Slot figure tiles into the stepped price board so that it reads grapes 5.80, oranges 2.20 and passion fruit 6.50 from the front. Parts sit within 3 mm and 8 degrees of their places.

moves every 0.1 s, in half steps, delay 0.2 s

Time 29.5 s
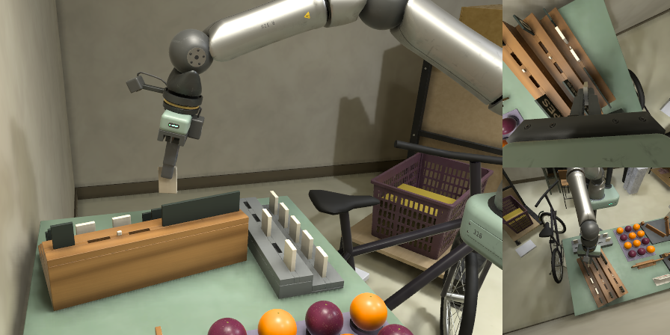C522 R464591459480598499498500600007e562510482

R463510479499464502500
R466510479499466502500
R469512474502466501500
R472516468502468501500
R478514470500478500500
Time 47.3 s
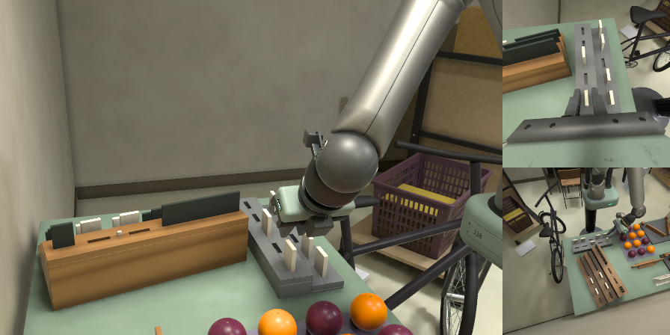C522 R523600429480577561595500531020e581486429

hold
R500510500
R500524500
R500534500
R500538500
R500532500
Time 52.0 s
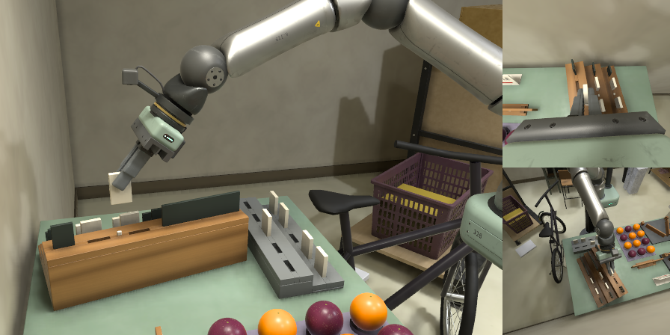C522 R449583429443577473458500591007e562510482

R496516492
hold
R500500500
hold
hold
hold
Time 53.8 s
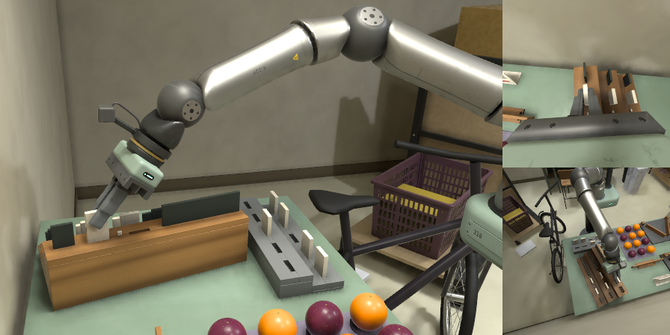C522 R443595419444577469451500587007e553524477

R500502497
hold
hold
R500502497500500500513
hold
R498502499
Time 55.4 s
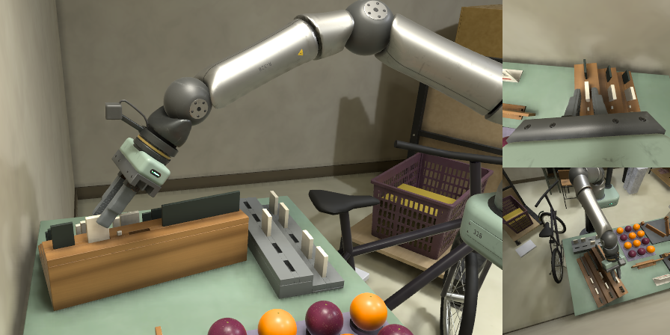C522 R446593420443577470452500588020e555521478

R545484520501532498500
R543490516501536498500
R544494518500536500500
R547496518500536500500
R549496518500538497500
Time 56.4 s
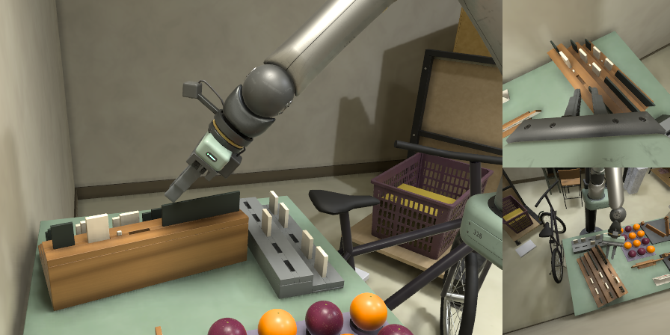C522 R474586431437577507513501599020e578485449

R558506517500536497500
R559508518498536499500
R559510518500538500500
R558512517501538498500
R558512517501536498500
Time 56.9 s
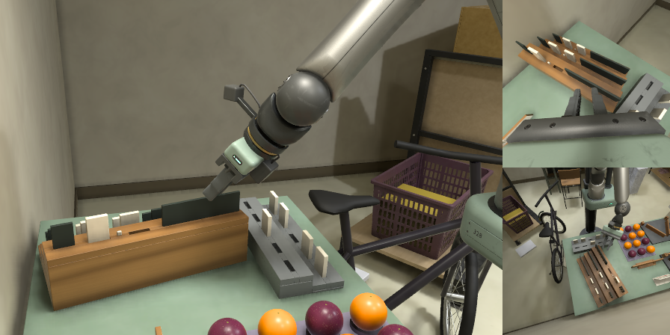C522 R490588437444578528547501588020e586480440

R558512517501536498500
R556512515500536497500
R555514514498536499500
R553514513500536500500
R553516513501536498500
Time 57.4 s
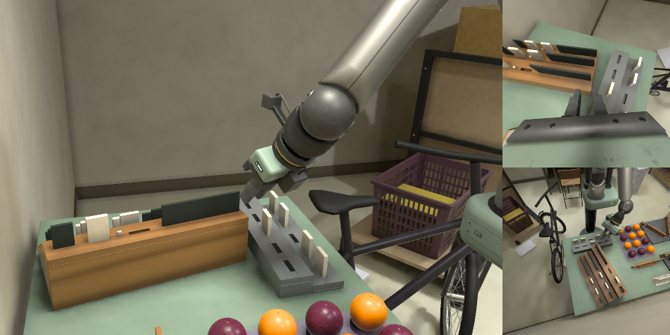C522 R506591441458578546575501566020e589479436

R552518515500536497500
R556522513500536497500
R560526513500532500500
R560536513500520500500
R556542513
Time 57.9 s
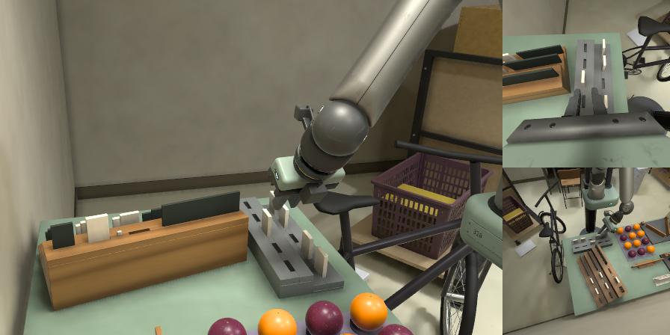C522 R522596445477579557593500537020e589480433

R535540507501502498500
R516532502
R504518501
hold
hold
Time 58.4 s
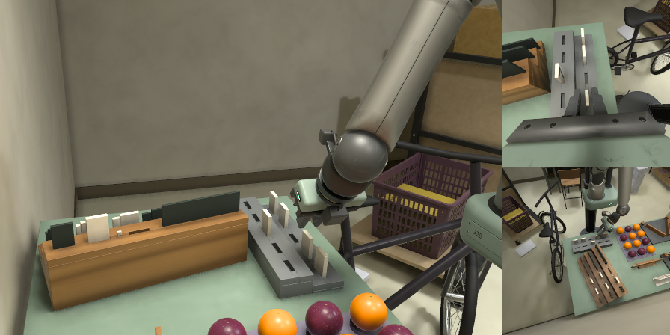C522 R532606447481578559595500531020e587482430

hold
R498512499
R500524500
R500534500
R500538500
R498532499
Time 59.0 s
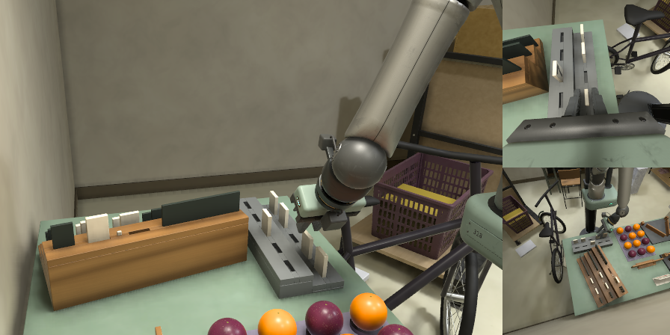C522 R532609447481579559595500531020e585484428

R500522500
R500510500
R500504500
hold
hold
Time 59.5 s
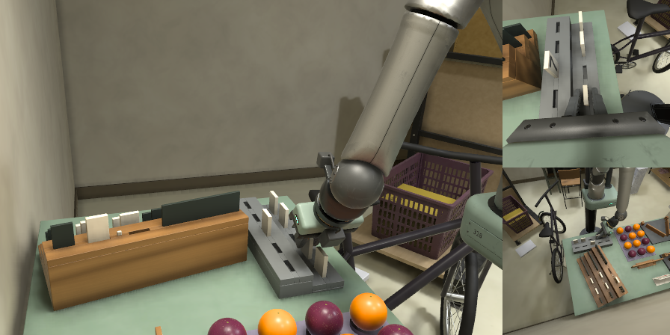C522 R532616447481578559595500531020e580488425

R500500500500500500480
hold
hold
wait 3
R500480500
R499456502
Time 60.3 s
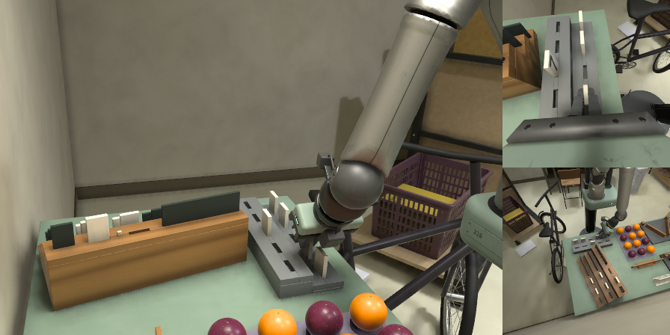C522 R532616447481578559595500531007e580489425

R490436500499494502500
R480428497500486500500
R472436496500478500500
R464450498500470500500
R460460497500464500500
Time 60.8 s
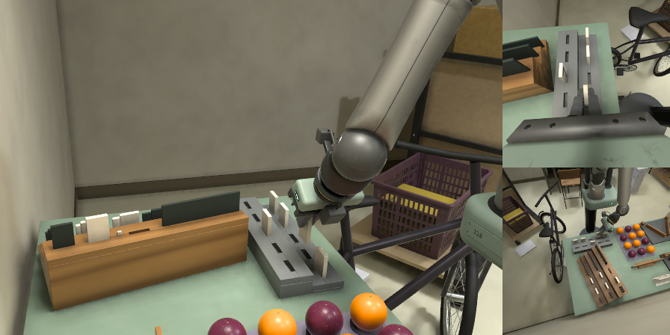C522 R530603447478579558593500536007e588481431

R456462494500462500500
R454464495500464500500
R449468494500464500500
R446470494499464502500
R445472493499464502500
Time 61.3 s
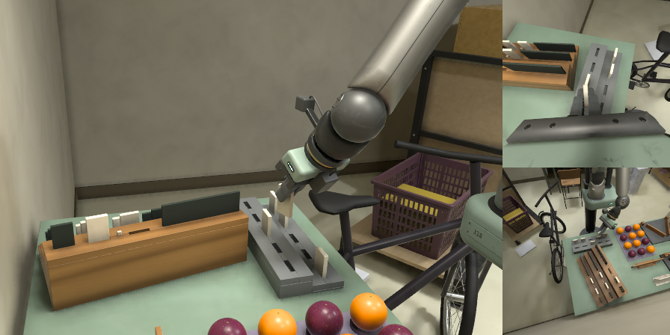C522 R518591446461579547576500564007e595475437

R443476492500464500500
R440478492502462501500
R440478492500462503500
R440482492499464502500
R439484491500464500500
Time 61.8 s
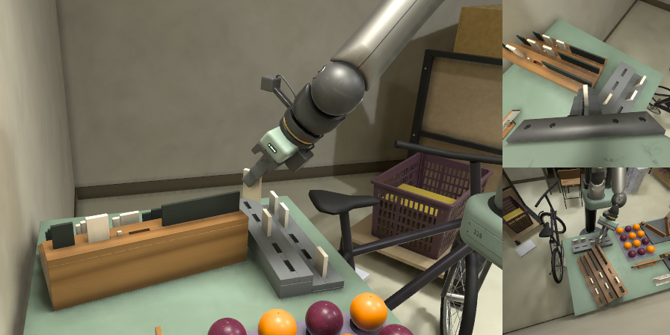C522 R502584444446579531549500587007e596474442

R440488492500464500500
R442490491500464500500
R443492489500462500500
R445496490500462500500
R448500493499464502500
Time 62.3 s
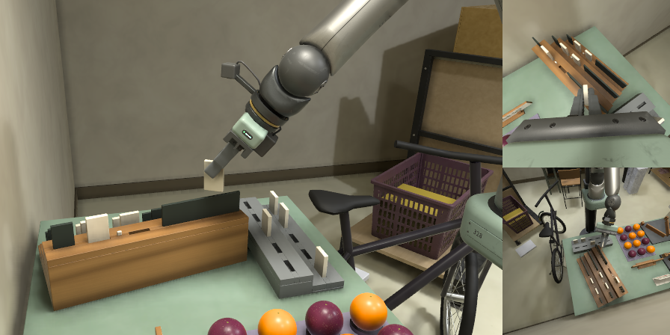C522 R486580441439579510516499599007e590477450

R450502492499464502500
R455504490500462500500
R456508492500462500500
R459512491500464500500
R460518490500464500500
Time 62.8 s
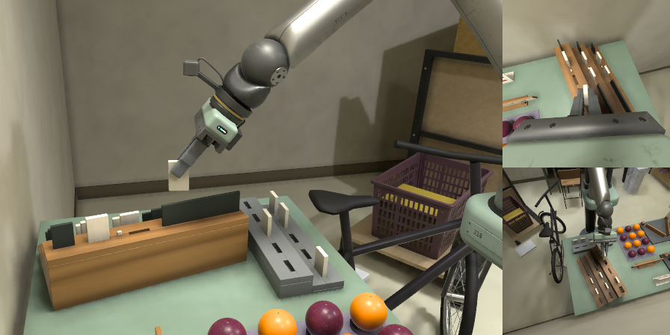C522 R471580438439579488481500598007e579486471

R462526491499468502500
R471530495499478502500
R484528495500490500500
R492516497500496500500
hold
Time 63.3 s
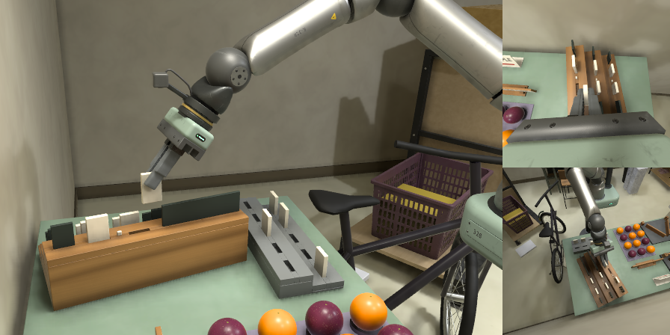C522 R461586436445579471453500588007e568506490

hold
hold
hold
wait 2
R496504482
R491508465
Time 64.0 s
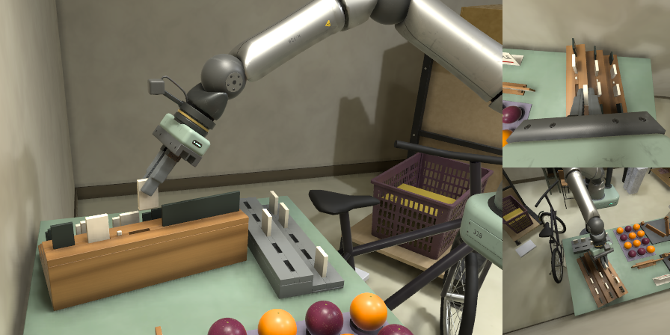C522 R460588436446579470451500587007e567508491

R489514461
R492518468
R494522478
R497522488
R498518496
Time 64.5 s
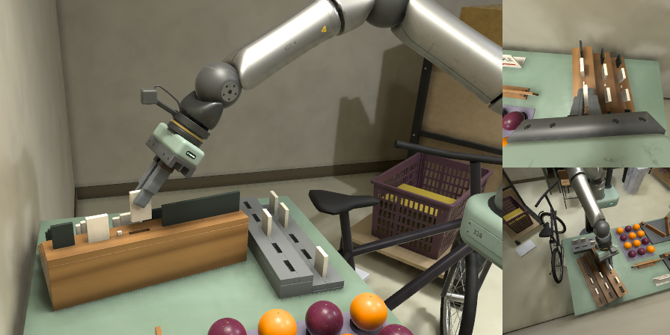C522 R458591428446579470451500587007e563509485

R500518497
R500518500
R500518500
R500512500
hold
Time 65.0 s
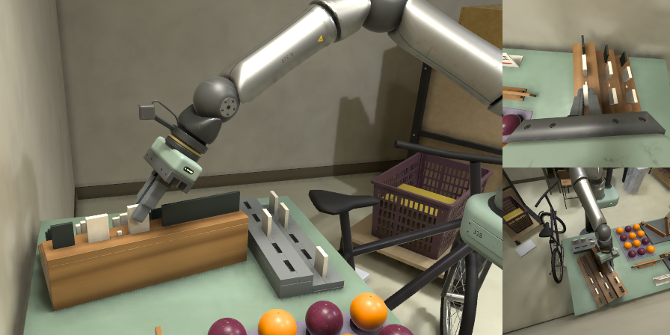C522 R458596427446579470451500587007e561511483

hold
hold
R498502499500500500513
hold
hold
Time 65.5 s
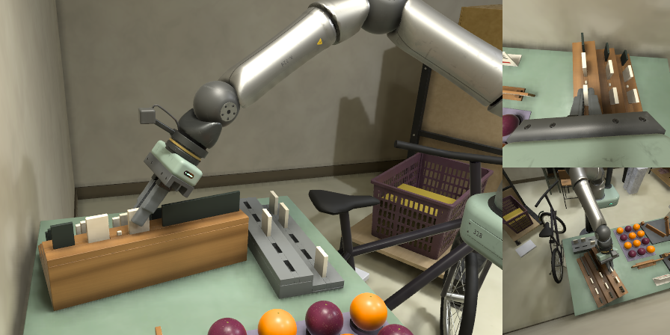C522 R458597427446578470451500587007e561512483

R502500501
hold
hold
hold
R506482505
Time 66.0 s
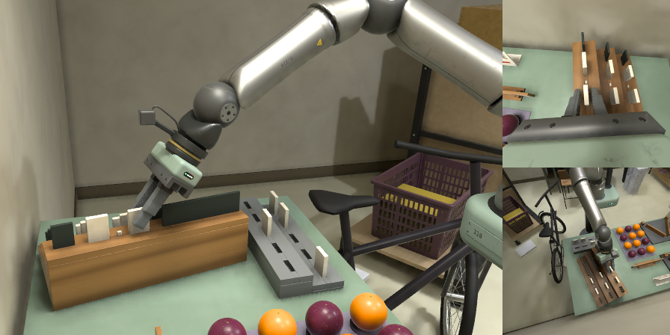C522 R458598427446578470451500587020e561512483

R516462512
R526444525
R530432536499496502500
R531428552498494503500
R530432566496492505500
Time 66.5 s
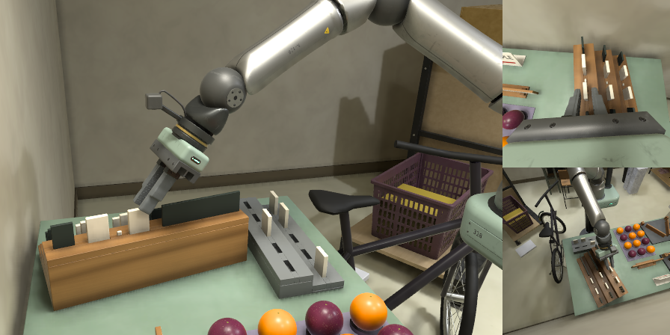C522 R461590430446578470451500587020e566507486

R528440575496490505500
R523452581496488505500
R518464575495488506500
R514476567495490506500
R509484550496492505500
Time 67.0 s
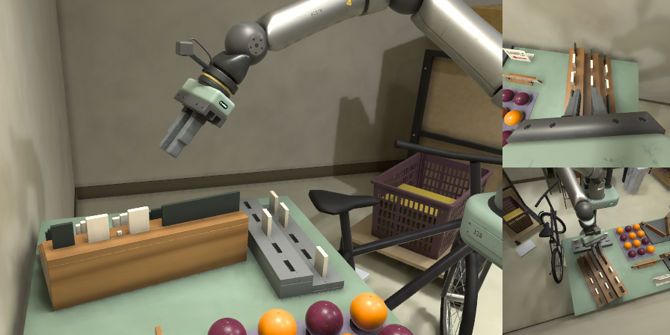C522 R469572448445575463444500583020e580505506

R504492534
R502498514500498500500
R500500503500498500500
hold
hold
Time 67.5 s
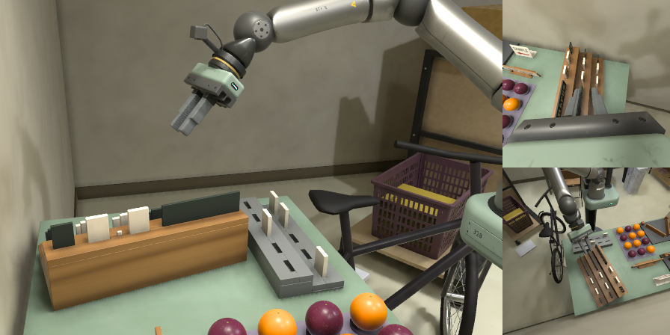C522 R471568460445572458439500579020e587511517

hold
hold
hold
hold
hold
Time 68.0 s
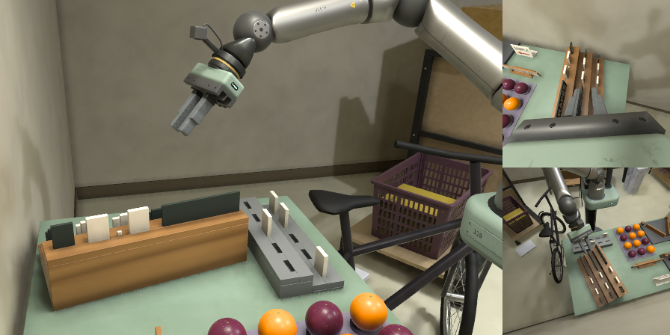C522 R471568460445572458439500579020e587511518

hold
hold
hold
hold
hold
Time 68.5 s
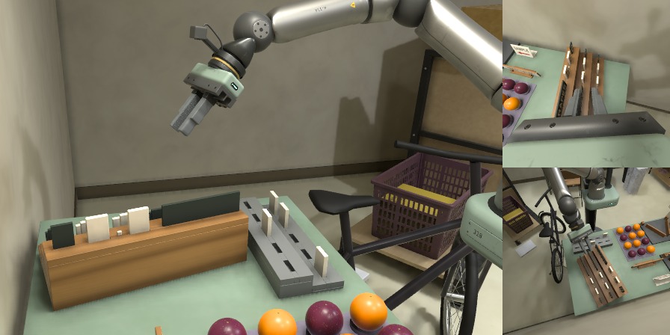C522 R471568460445572458439500579020e587511518

done
